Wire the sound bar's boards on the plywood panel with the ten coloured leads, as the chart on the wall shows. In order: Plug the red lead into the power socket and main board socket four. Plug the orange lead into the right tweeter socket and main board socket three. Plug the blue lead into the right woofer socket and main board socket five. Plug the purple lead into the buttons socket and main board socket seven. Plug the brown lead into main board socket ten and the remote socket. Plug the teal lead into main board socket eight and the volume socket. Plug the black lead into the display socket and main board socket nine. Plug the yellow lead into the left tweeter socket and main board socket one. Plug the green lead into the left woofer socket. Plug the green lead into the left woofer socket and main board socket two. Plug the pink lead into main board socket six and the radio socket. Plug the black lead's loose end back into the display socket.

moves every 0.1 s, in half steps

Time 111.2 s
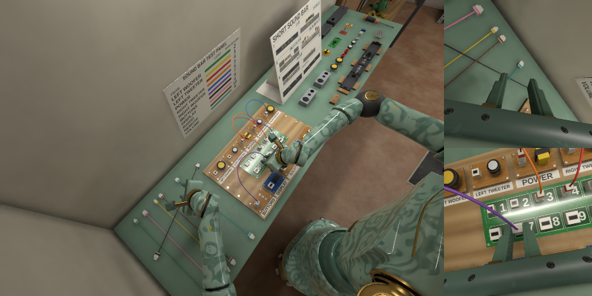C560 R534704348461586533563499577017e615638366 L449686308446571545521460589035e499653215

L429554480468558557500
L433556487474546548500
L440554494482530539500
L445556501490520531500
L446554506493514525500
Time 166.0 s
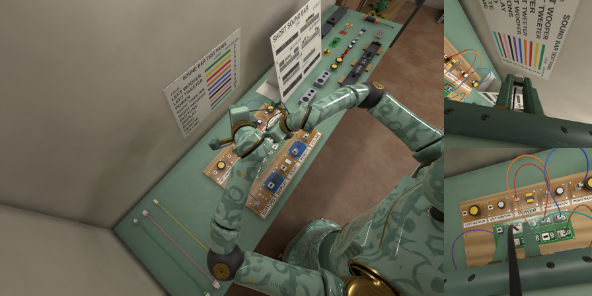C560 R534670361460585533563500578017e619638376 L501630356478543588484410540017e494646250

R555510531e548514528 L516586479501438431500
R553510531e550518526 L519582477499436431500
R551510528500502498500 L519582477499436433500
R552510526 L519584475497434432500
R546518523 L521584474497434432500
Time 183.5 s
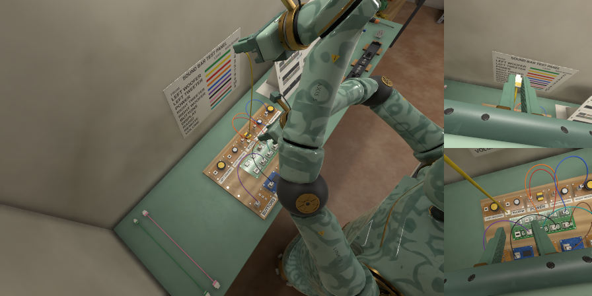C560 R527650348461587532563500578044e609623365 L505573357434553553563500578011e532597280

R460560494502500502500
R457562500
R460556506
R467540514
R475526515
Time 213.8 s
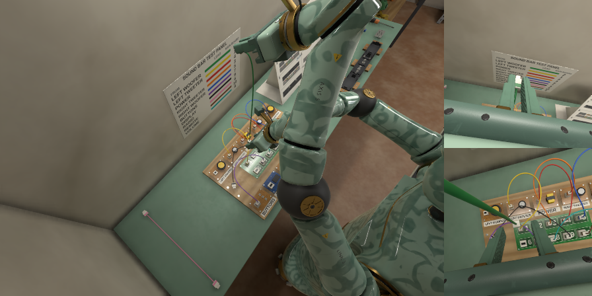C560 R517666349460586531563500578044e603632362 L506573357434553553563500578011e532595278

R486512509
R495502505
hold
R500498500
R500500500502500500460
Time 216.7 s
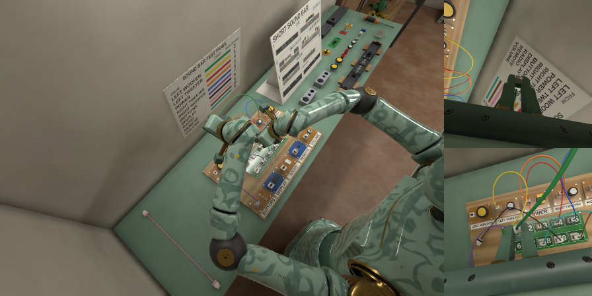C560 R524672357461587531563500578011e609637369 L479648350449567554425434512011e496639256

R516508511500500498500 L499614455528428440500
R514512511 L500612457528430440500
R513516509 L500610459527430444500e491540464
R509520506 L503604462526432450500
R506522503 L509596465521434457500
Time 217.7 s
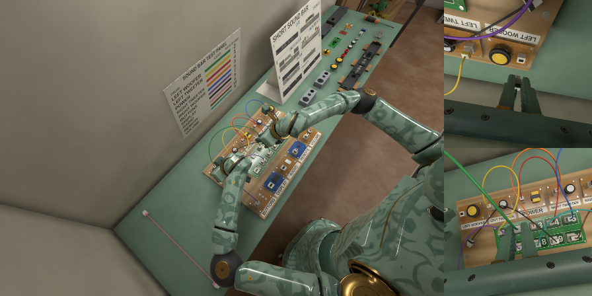C560 R527678360462587531563500578011e613641372 L481698336458584533437499422011e494660246

R502498498 L500542498
L502526498
R502498498500502500500 L502514498
hold
hold
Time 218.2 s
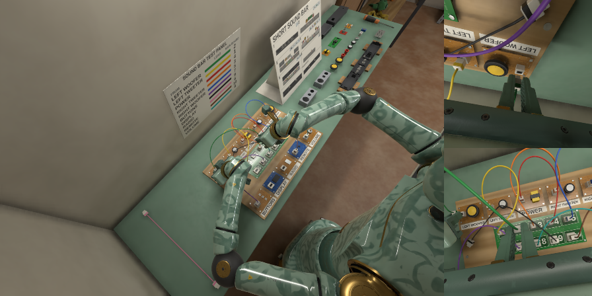C560 R527678360462587532564500577011e613641372 L481703336458584533437499422011e495663246

hold
L500502500
L498506500
L498512498502500500500
L500514498
L500516500
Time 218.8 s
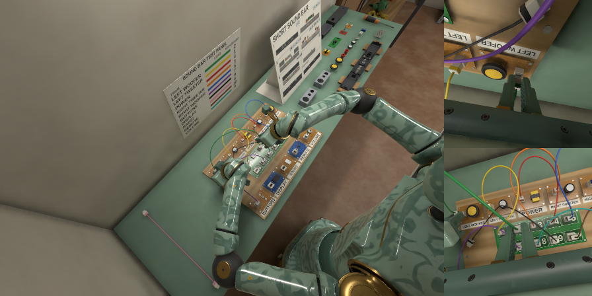C560 R527678360462587532564500577011e613641372 L481706336457584534438500422011e495664245

L500518500
L500522500
L498526500
hold
L500516500
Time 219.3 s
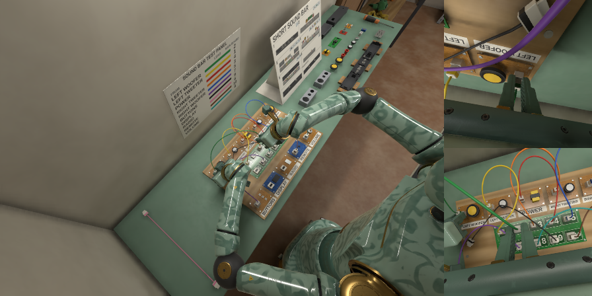C560 R527678360462587532564500577011e613641372 L481708336457583535438500422011e495666245

L500506500
L502500498
hold
hold
hold
hold
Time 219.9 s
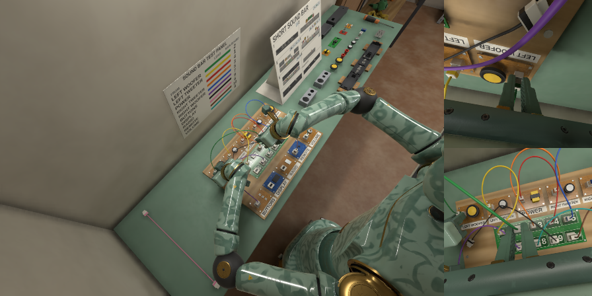C560 R527678360462587532564500577011e613641372 L481708336457584534438500422011e495665245

L502500500498500500515
hold
hold
hold
L504498501
L506490499
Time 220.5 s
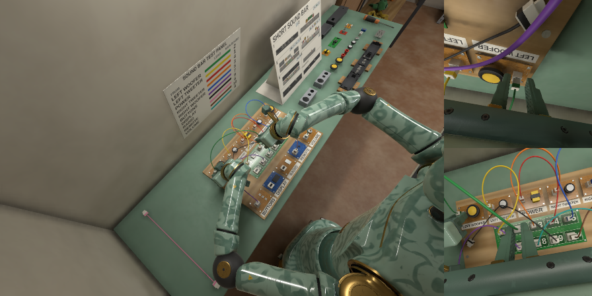C560 R527678360462587532564500577011e612641372 L480708335457584533438499422026e495665245

L513478494
L521454488
L522438480
L520420481500502500500
L511412484498508502508
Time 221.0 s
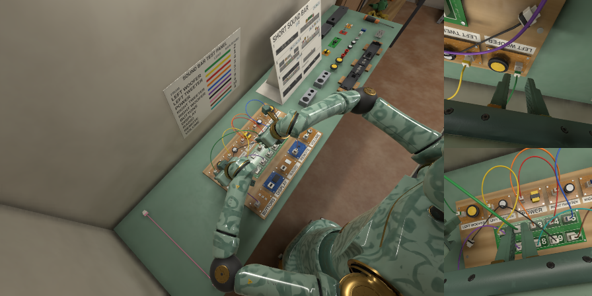C560 R527678360462587532564500577011e613641372 L485696332457584534437499422026e494660243

R500502500 L495418483491524506500
R500508500 L478434479483546513500
R498530498 L456454473476568520500
R498554498 L443468468471584523500
R498572498 L439474468468592526500
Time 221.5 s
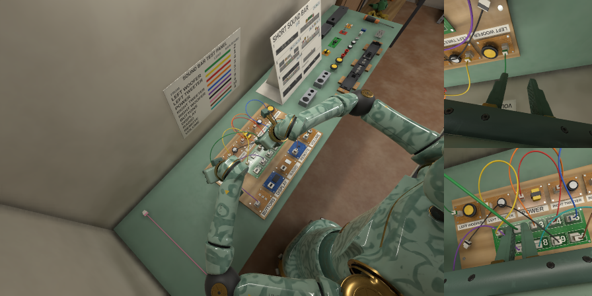C560 R526684360462587532564500577011e612645372 L478681326463585538411479461034e492653235

R499578496 L439474468468592526500
R496572491 L441476468468590526500
R493560486 L441476468470590527500
R491544486 L439476468468594528500
R491530486 L438480465467592532500
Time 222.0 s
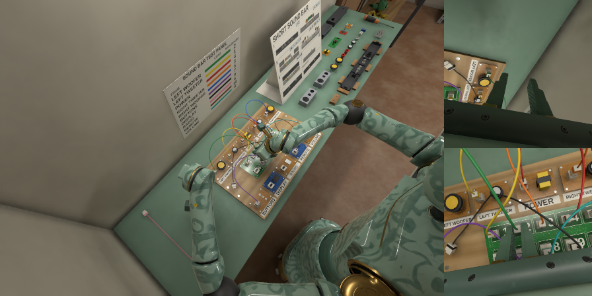C560 R525701358462587532563499577011e611655370 L461674317475589538421458545034e491651230

R494518491 L432496462470588539500
L427516459472582548500
R500500498 L417536453476576559500
L412548452479572565500e508534440
L406556449482572570500e510532429
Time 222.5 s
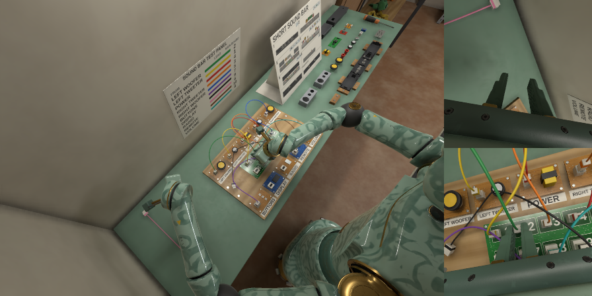C560 R524704356462587532563500577011e610656369 L441680306463585537494457590034e492656224

L406558449482572570500
L414558450483564566500
L425556457486552558500
L438554465491534547500
L449556472495520538500
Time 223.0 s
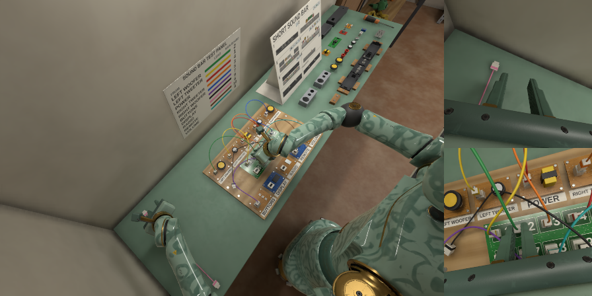C560 R524704356462587532563500577011e610657369 L420695295444566550555484582034e496663210

L458556475498512532500
L461554478498508530500
L472542484498506522500
L483526491499504514500
L493510495
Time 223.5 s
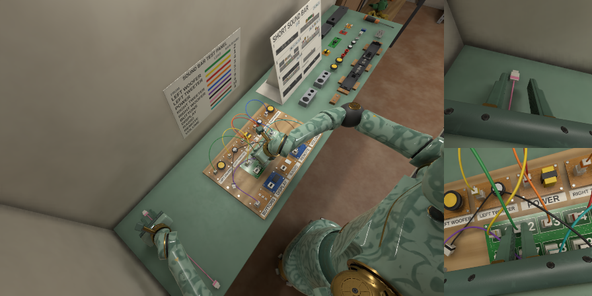C560 R524704356462587532563499577011e610657369 L411707290435554553563499578034e497668210

hold
hold
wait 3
L500498502
hold
hold
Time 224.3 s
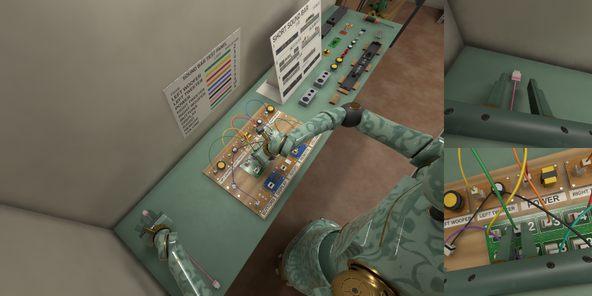C560 R524704356462587532563499577011e610657369 L410707290434553554563500578034e497669210

hold
R500502500 L495504505500500502489
R500508500 L490510508
R502512500 L485514513
R502514500 L481516513500498500500
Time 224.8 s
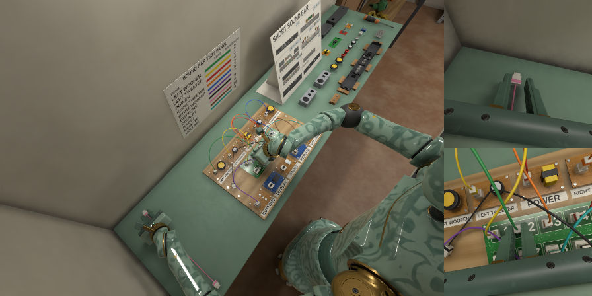C560 R524706357462587532563499577011e610657369 L408710292434553553563500578023e497670213

R500516500 L485518513
R500518502 L488516508
R500520502 L491514504
R499526504 L493512505
R498526502 L495508505
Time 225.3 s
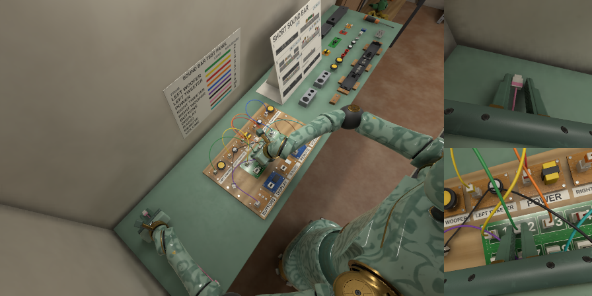C560 R524708357461587532563500577011e610659369 L405714294434553553562500578023e497672220

L497504504500500500477
R500510502
R500502500
hold
R500500500
hold
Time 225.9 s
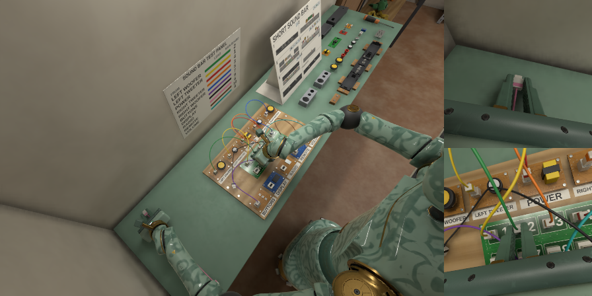C560 R524708357462587532563499577011e610659369 L405714294434553553563500578017e496672220

hold
hold
R500500500500500500515
hold
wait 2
R502496498 L500496498
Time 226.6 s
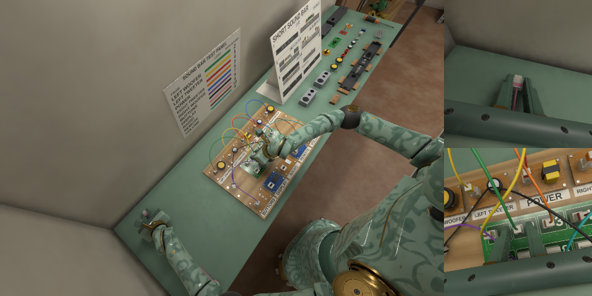C560 R524709357462587532563499577026e610659369 L405714294434553553562500578017e496672220

R505488495 L500488498
R510472492 L505466497
R516452489 L511440494
R518432489 L517416485
R518416491 L524396480
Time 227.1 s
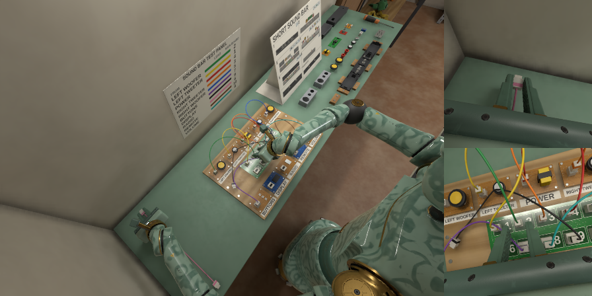C560 R527697355462587532563500577026e611654371 L407700292433553553562500578017e496668214

R516404493 L527382479
R512396492 L529374479
R509394494 L526372481
R505390495 L522366482
R503390494500498500500 L522364484
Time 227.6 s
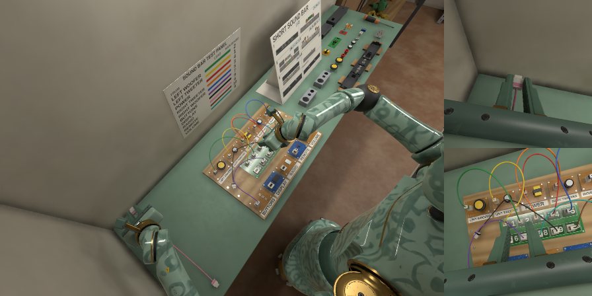C560 R529669353462587532563500577026e612636371 L414667287433553553562500578017e496656204

R500394488 L521366486
R502406482500500500518 L522366484
R501420474500500500500e489452475 L524368482
R501442476e490468480 L524376480
R501468484e498480489 L524394480
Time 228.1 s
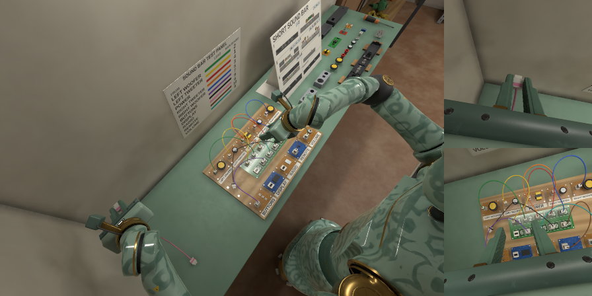C560 R529649348462587531563500578044e610622366 L420633282434553553562500578017e495646206

R500488492 L523422484
L522450484500500500500
R500498500 L520470483
L520480483
L520482483
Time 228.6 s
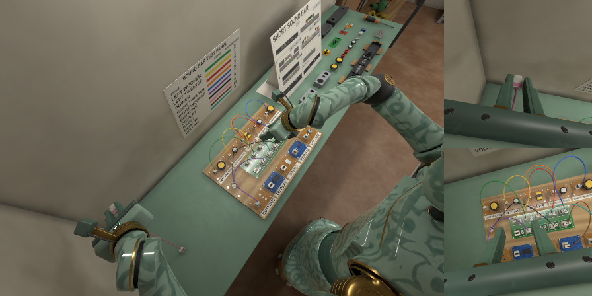C560 R529648348462587531563500578044e610621365 L425623278433553553562500578017e495642206

L519482485
L519482485
L520482483
L519472487
L518456491
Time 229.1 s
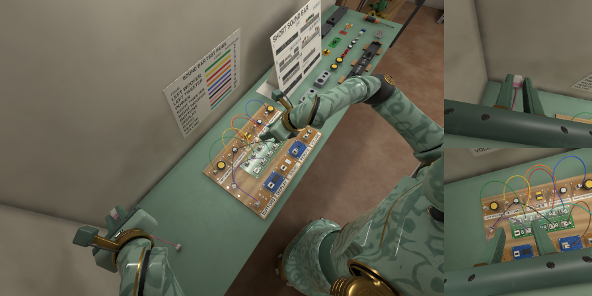C560 R529648348462587531563500578044e610621365 L430617274434553553562500578017e496641203

L521432506
L530408524e489454557
L539394540e490434573
L545392550
L550394557
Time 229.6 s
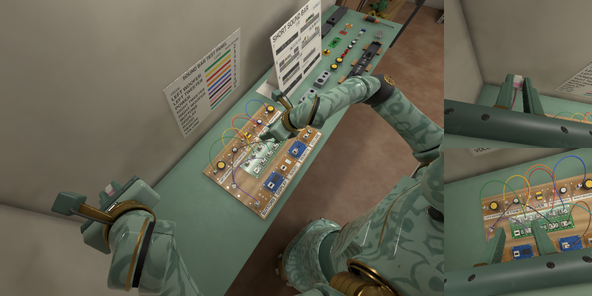C560 R529648348462587531563500578044e610621365 L439593283434553553563500578017e494628219

L556392560
L564408568
L574434580
L585462596
L595482606
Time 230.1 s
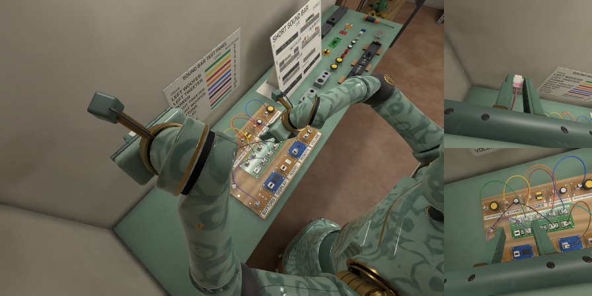C560 R529648348462587531563500578044e610621365 L458575304433553553562500578017e500610239

L602492612
L604496614
L602498612
L601496609
L593496600
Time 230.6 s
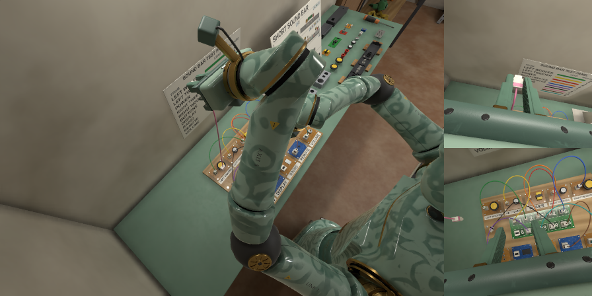C560 R529648348462587531563500578044e610621365 L484574333434553553562500578017e510603258

L579496585
L565494572
L557494562
L554494557
L549494550
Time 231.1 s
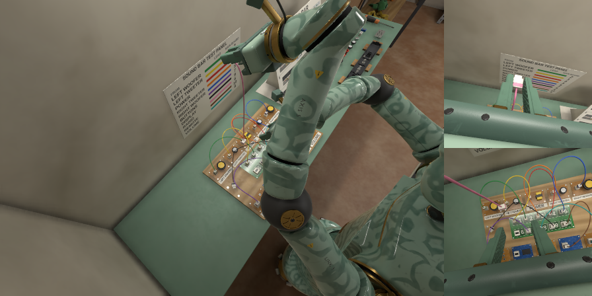C560 R529648348462587531563500578044e610621365 L500573352434553553562500578017e525598273

L543496543
L529496530
L517498518
L507498505
hold
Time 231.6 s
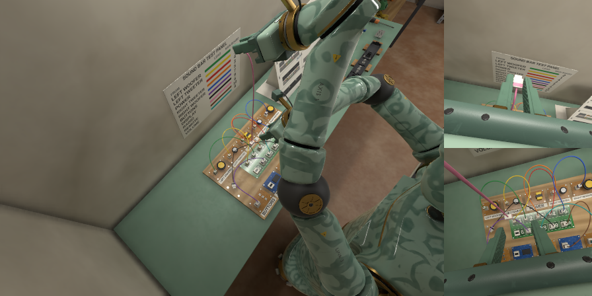C560 R529648348462587531563500578044e610621365 L505573358434553553562500578017e533596279

hold
hold
hold
L503498496
hold
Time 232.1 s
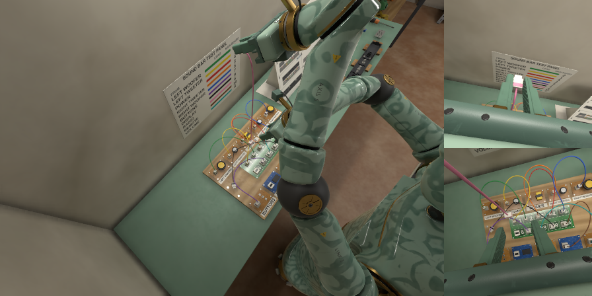C560 R529648348461587531563500578044e610621365 L506573357434553553563500578017e533596279

hold
hold
hold
hold
hold
